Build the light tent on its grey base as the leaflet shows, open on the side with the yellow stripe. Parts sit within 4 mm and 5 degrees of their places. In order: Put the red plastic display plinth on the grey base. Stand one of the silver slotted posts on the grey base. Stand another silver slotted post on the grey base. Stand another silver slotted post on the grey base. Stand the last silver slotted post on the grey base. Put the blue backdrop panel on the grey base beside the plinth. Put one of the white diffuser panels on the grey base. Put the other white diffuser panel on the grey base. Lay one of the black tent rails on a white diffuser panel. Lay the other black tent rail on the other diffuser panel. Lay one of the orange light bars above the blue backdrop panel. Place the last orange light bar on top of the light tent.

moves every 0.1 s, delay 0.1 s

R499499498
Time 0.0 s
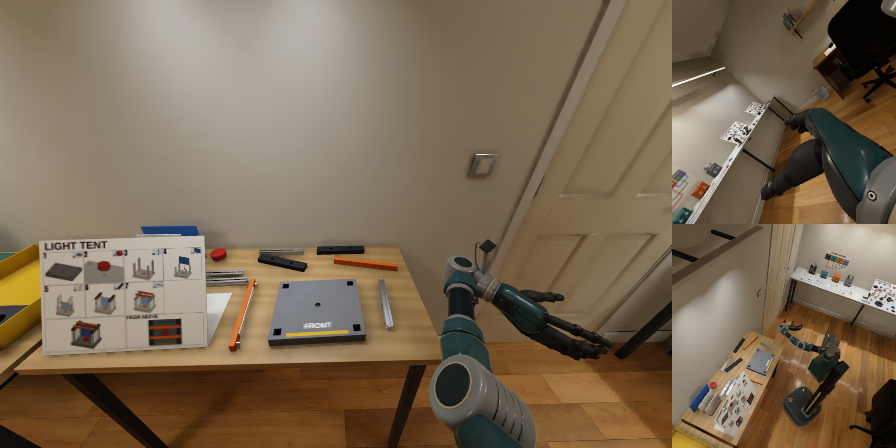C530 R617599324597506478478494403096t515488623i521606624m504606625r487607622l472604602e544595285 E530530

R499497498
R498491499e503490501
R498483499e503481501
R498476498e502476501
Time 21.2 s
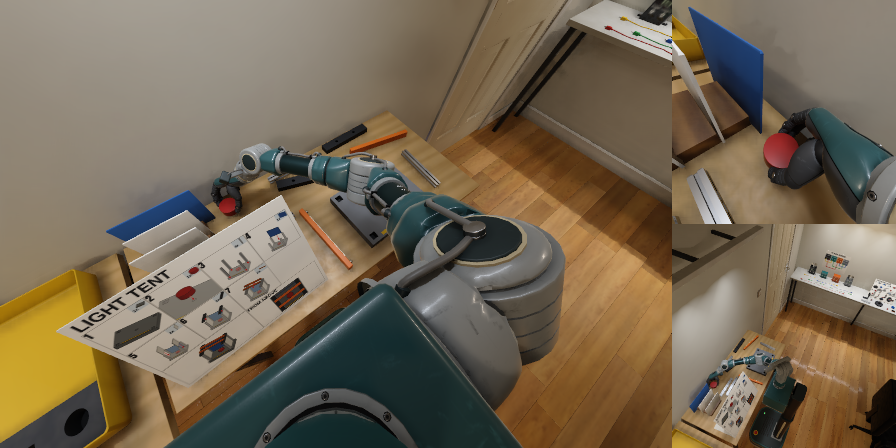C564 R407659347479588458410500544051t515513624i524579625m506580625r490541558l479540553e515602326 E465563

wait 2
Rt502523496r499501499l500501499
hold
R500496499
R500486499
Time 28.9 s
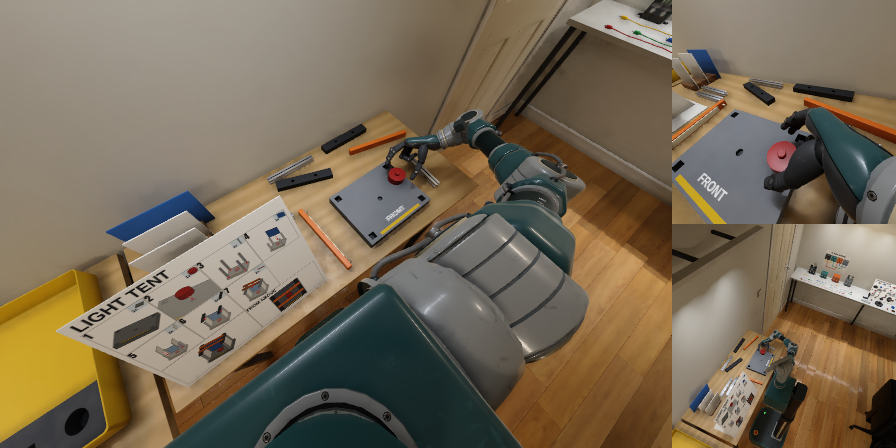C564 R549648373453571447425500566079t515499625i524594626m506594625r490540566l479539560e586586308 E465563

R500514498
R500508498
hold
hold
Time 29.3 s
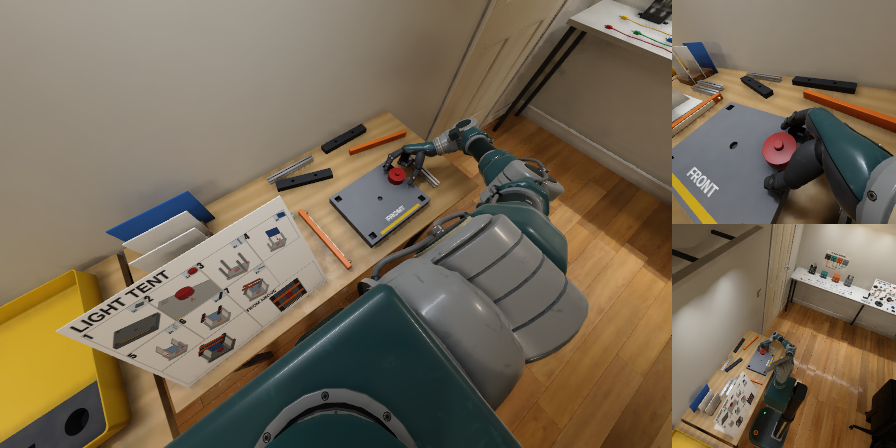C564 R550654373454571447425501566079t515499625i524594626m506594625r490540566l479539560e582590309 E465563

Rm500501500
hold
Rt500503500i500497500m500495500
hold
Ri500497500m500495500
Rt500502500i500497500m500495500
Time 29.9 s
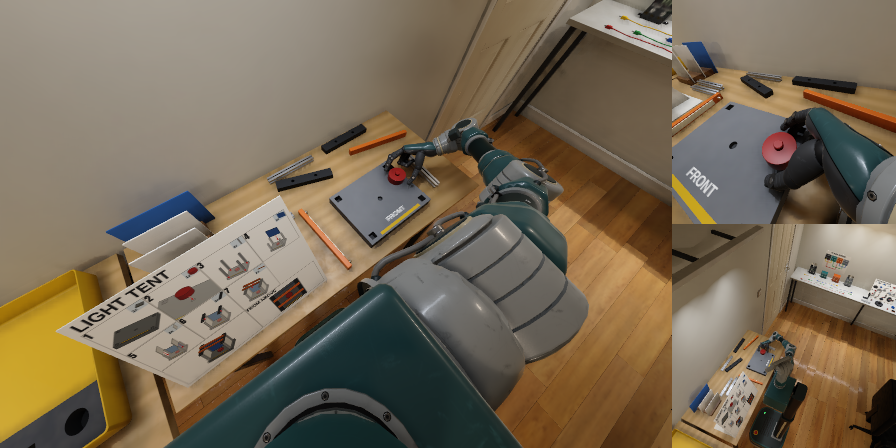C564 R550654373454571447425501566074t515502625i524591626m506591625r490540566l479539560e582590309 E465563

Rt500503500i500497500m500495500
Ri500497500m500495500
Rt500502500i500497500m500495500
Rt500503500i500497500m500495500
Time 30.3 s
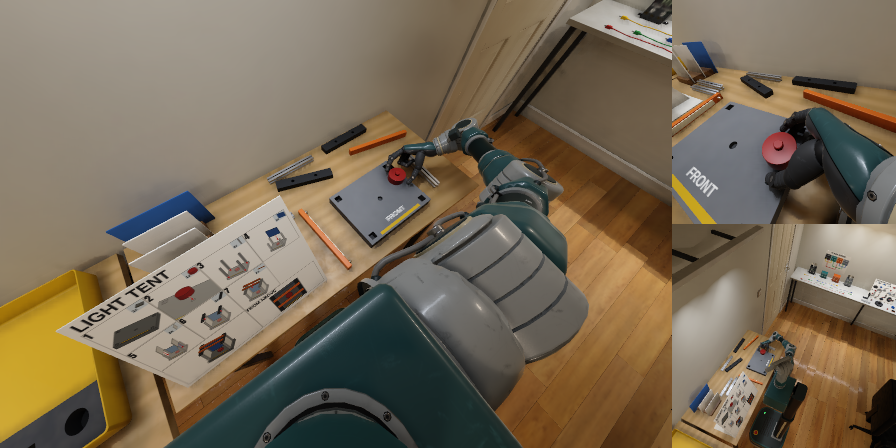C564 R550654373454571447425501566067t515505625i524588626m506585625r490540566l479539560e582590309 E465563

Ri500497500m500500499
Ri500496500m500501500
Rt500503500i500496500
Ri500496500
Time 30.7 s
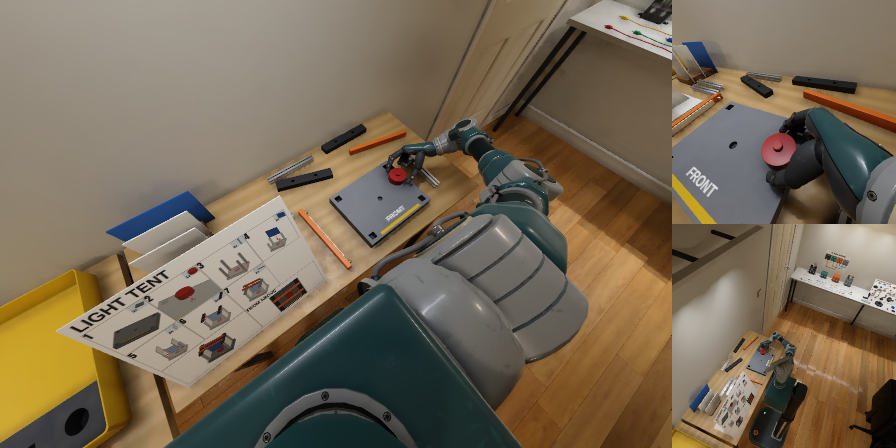C564 R550654373454571447425501566061t515507625i524583626m506584625r490540566l479539560e582590309 E465563

Rt500503500i500495500
Rt500503500i500501500
Rt500503500
Rt500499500i500498500m500499500
Rt500507499i499493499m500495499r500500499l500501499
Rt501516498i499489498m500491498r500500497l501500497
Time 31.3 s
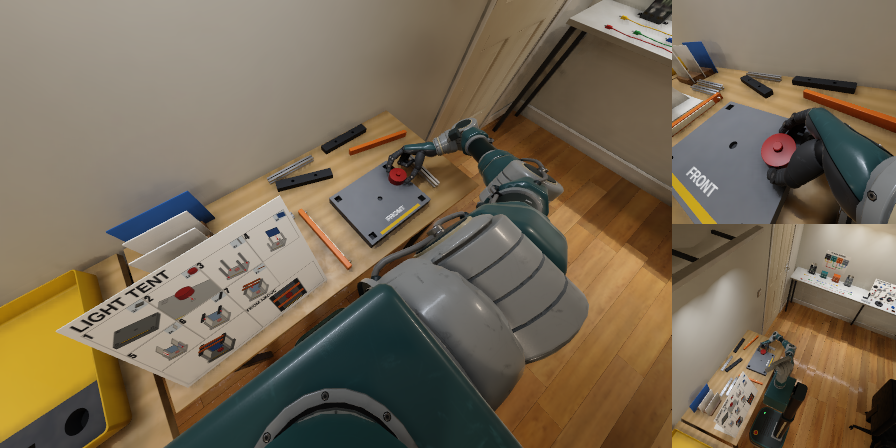C564 R550654373454571447425501566057t515511625i524582626m506584625r490540566l479539560e582590309 E465563

Rt501521497i499488498m500490498
Rm500493499r500500497l501500497
Rt501522497i499486499m500491499r500500497l501500497
hold
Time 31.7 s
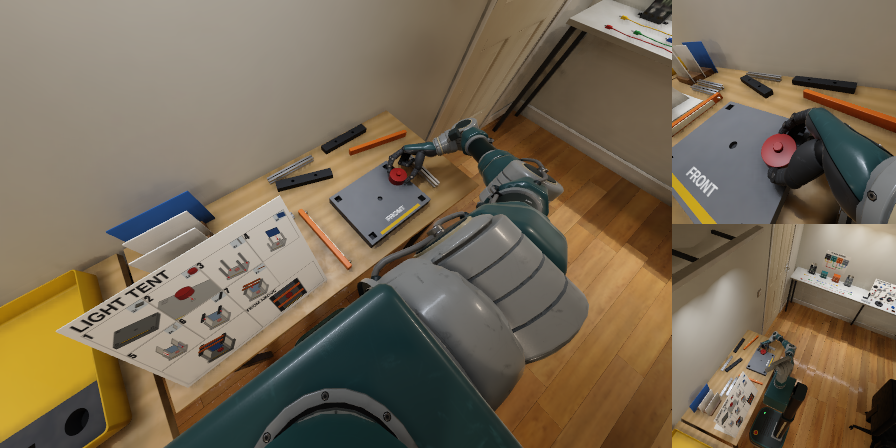C564 R550654373454571447425501566052t515512624i524579625m506580624r490540563l479539557e582590309 E465563

Ri499486498r500500497l500500498
Rt502522496l500500498
Rt502523496m499491498r500501497
Rl500501498
hold
R499499497
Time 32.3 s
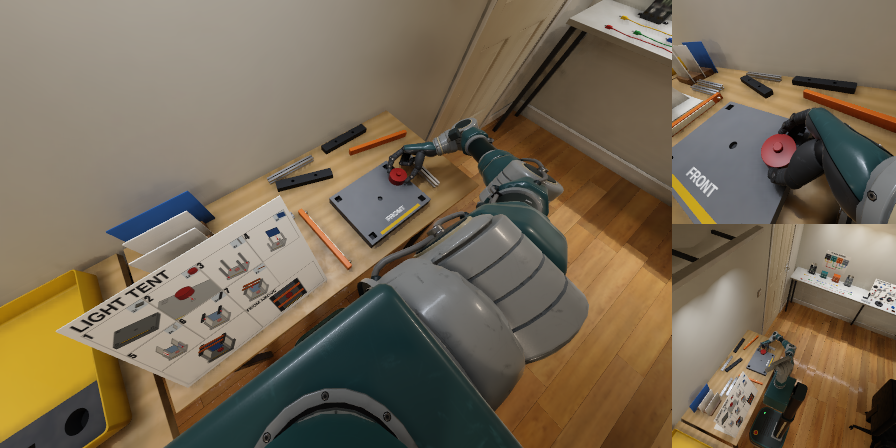C564 R550654373454571447425501566052t515512624i524579626m506579625r490541558l479540552e582590309 E465563

Rr500501499l500501499
hold
hold
R499488497r500501499l500501500e506491500
R499477497501500500500
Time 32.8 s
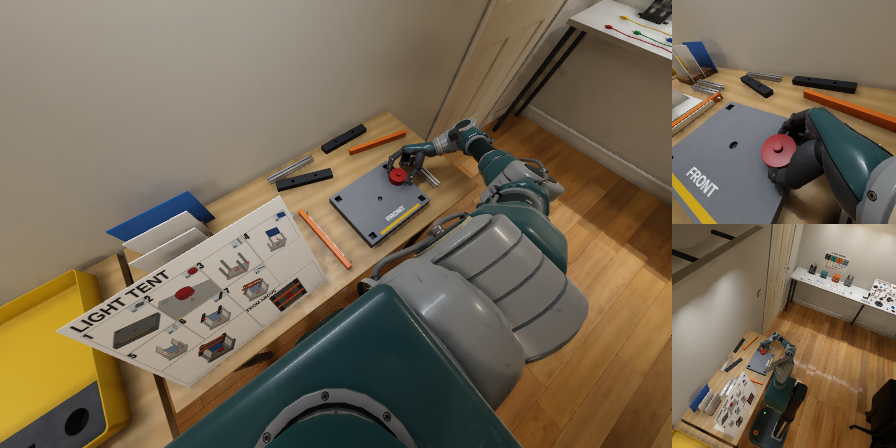C564 R550654373454571447425501566052t515512624i524579626m506579625r490542557l478541551e582590309 E465563

R499468496504499498500
R498467494506498495500
R496475493510497491500
R494487491512496489500
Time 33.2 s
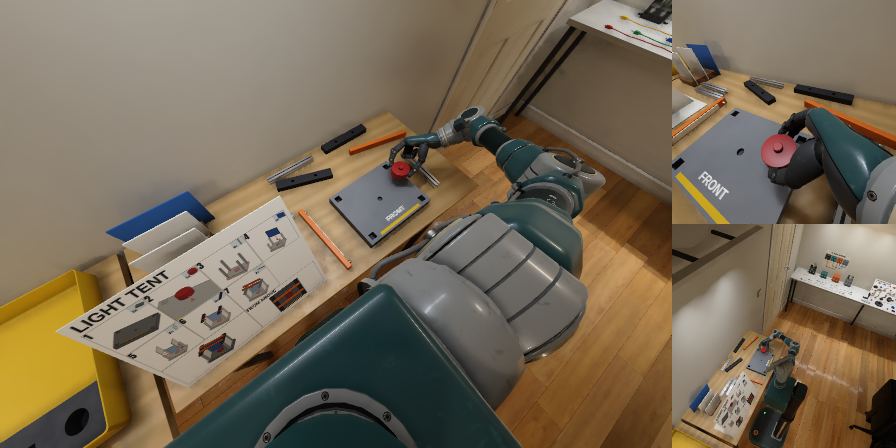C564 R549643372457575450424500565052t515512624i524579625m506579625r490543556l478542551e591580306 E465563

R492494490514495489500e515477489
R492496490515495489500e513489485
R493497490515495490500
R494497490515496490500
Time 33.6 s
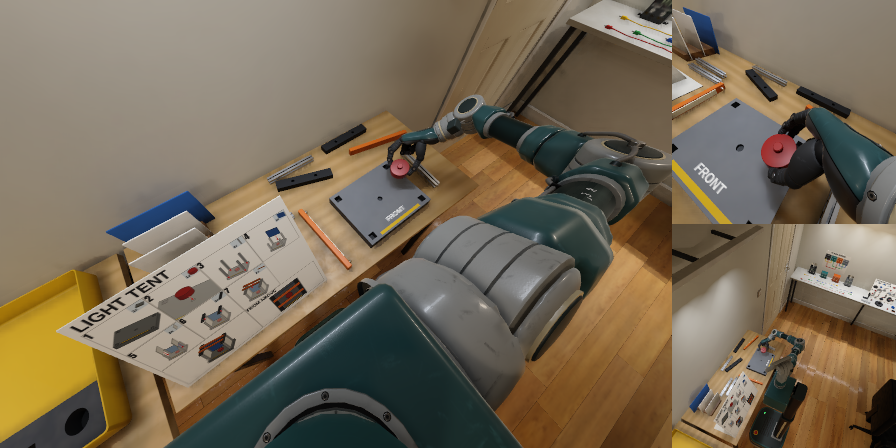C564 R547640370474589463420501560052t515512624i524579625m506579625r490543556l478542551e598569300 E465563

R494498491516496491500t503523497
R493498492517496491500e508509478
R493499492517496491500e505517478
R493500492517496491500e503522476
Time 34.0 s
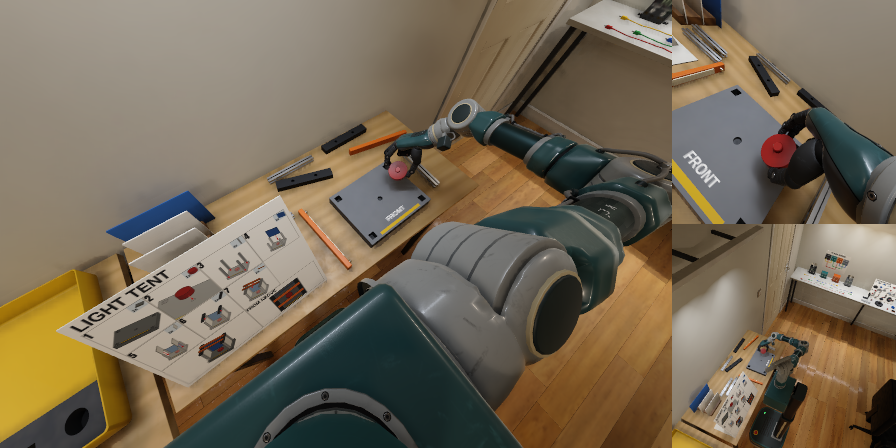C564 R545640367489598484417500555052t515512625i524579625m506579625r490543556l478542551e602571292 E465563

R493500492517496492500e502522475
R494499491517497492500e500523475
R495500491517497491500e501517476
R495500490517497491500e501513477
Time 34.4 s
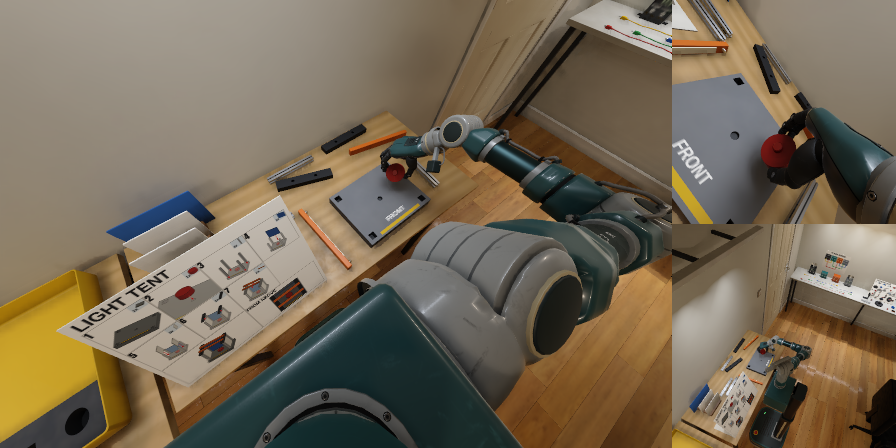C564 R543640366502600508414498550052t516512625i524579625m506579625r490543556l478542551e603580281 E465563

R495499490517498491500e498519474
R496498490517498491500e495524471
R497498489517498491500
R498499489517499491500
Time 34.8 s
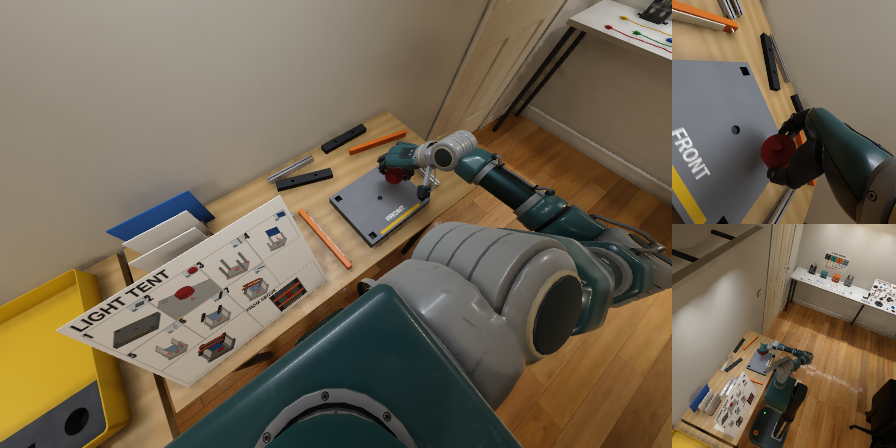C564 R542640363513595529412497547052t516512625i524579625m506579625r490543556l478542551e602587270 E465563

R498499488517499490500
R498499489517499491500
R498506490515499491500
R499514492513499493500
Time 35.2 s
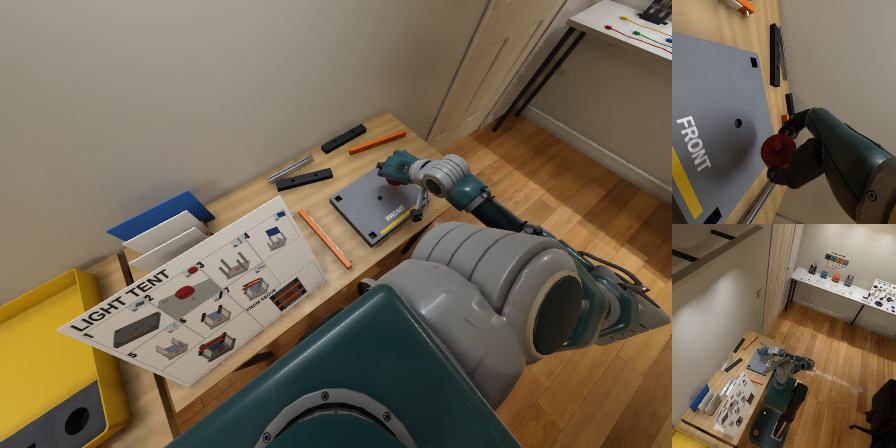C564 R542639360525582552411498545052t516512625i524579625m506579625r490543556l478542551e598596257 E465563

R499519495508500495500
R499520498503500498500
R499513500
Rt501523496
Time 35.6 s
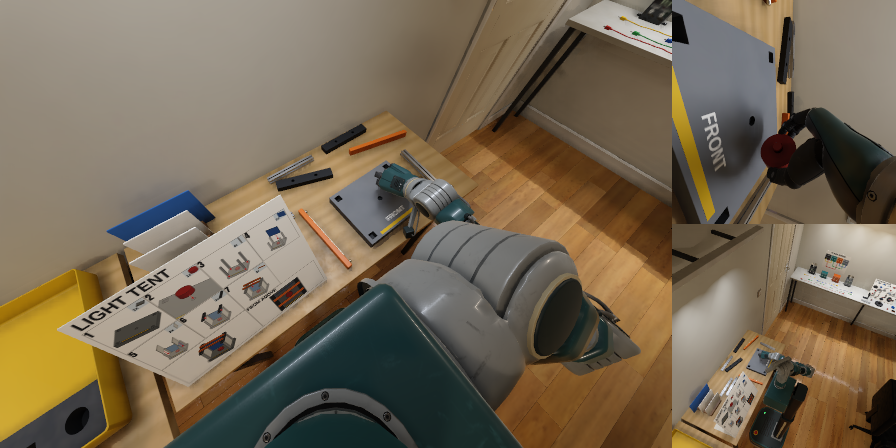C564 R542645358531571564410500544052t516512625i524579625m506579625r490543556l478542551e593603249 E465563

R499500499
hold
hold
hold
R499500501
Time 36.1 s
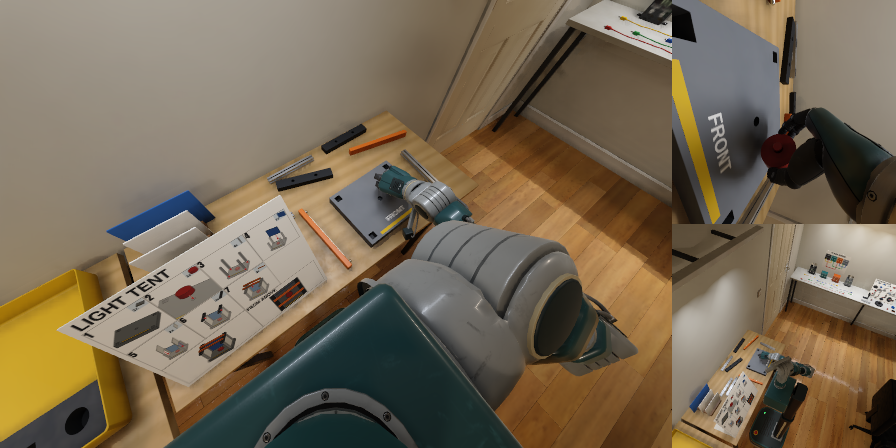C564 R542647358531571564410500544052t516512625i524579625m506579625r490543556l478542551e592603249 E465563

hold
R499500501
R499500500
hold
hold
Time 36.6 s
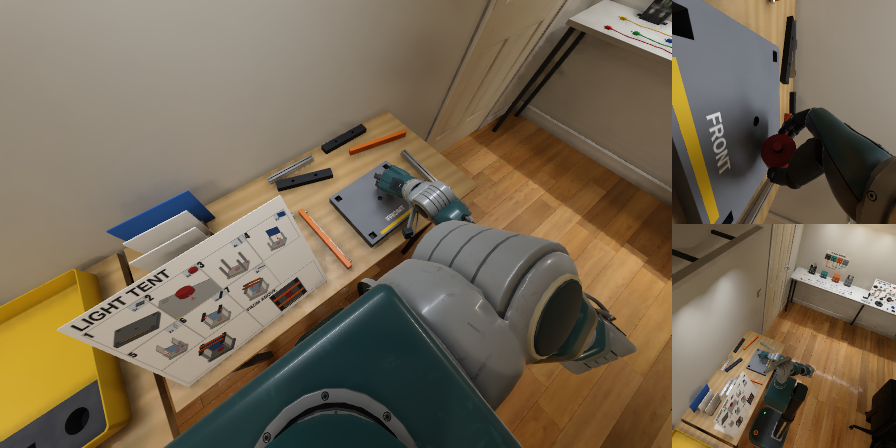C564 R542647358531571564410500544052t516512625i524579625m506579625r490543556l478542551e592603250 E465563

R498505500
R497510500
R497508500
hold
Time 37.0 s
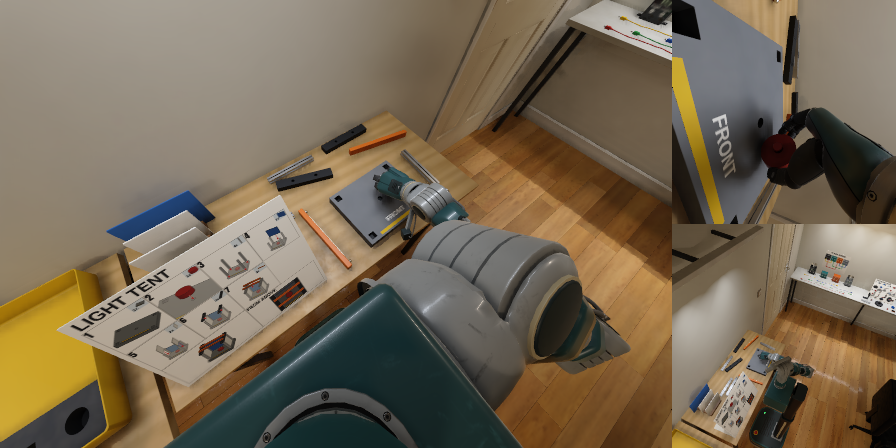C564 R541649358531571564410500544052t516512625i524579625m506579625r490543556l478542551e591605250 E465563

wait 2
Rt500512499i499493499m500496499
Rt500499500i500499500m500499500
Ri500501500m500501500
Rt500499500i500502500m500502500
Rt500499500i500503500m500503500
Rt500498500i500503500m500503500
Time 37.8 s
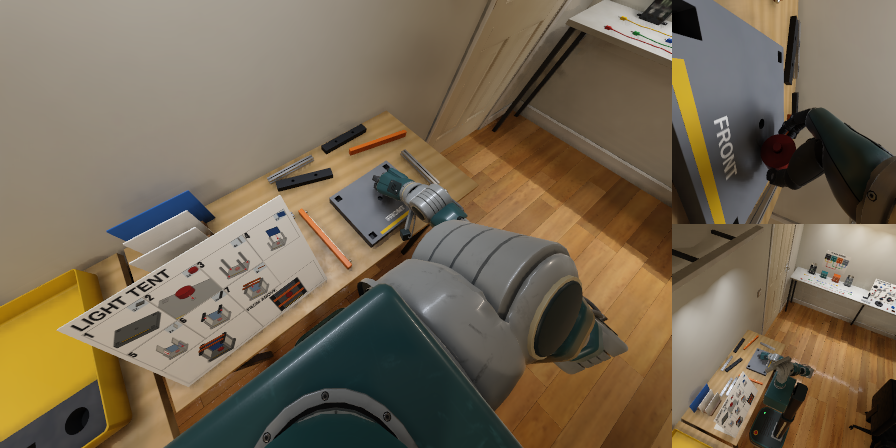C564 R541650358531571564410500544056t515509625i524580626m506580625r490543556l478542551e591605249 E465563

Rt500493500i500508500m500508500r500500503l501498502
Rt500489500i500512500m500512500r500499504l501497503
Rt500492500r500497504l500498505
Rr500498505l500499504
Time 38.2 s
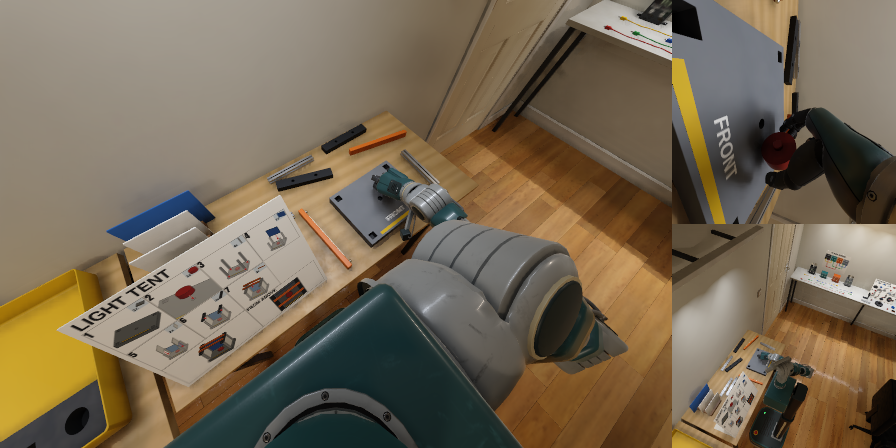C564 R541650358531571564410500544066t515505625i524586626m506586625r490542558l478540552e591605249 E465563

Rr500499505
Rl501500502
Rl501500502
Rr500500502
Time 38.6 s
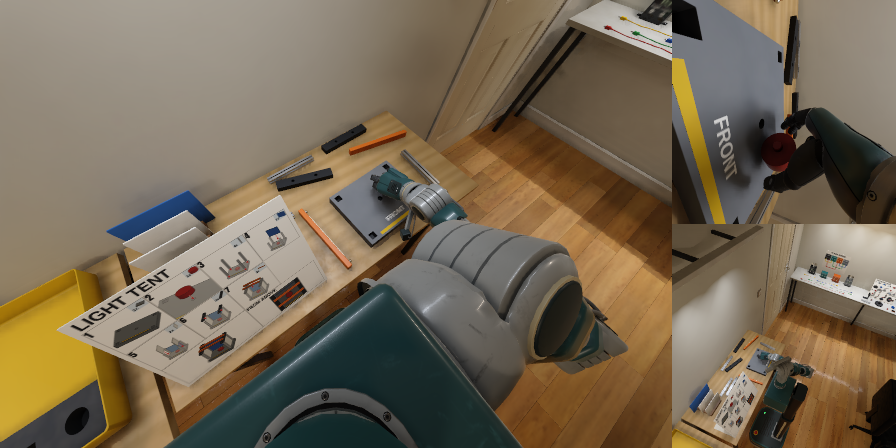C564 R541650358531571564410500544080t515499625i524594626m506594625r490540565l479539557e591605249 E465563

Rl500500502
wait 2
R500490499
R500479500
R499469500499500501500
